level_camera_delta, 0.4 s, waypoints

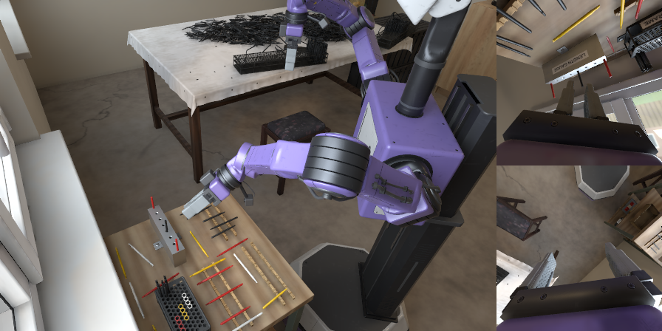R 161 453 1064, 0 100 0, -16 0 -99, 94. L -124 667 585, -74 61 -28, 1 -41 -91, 22. Camera 789, 3 65 76, 100 -4 0

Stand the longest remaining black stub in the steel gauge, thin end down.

R500500500 L541496521441555461500
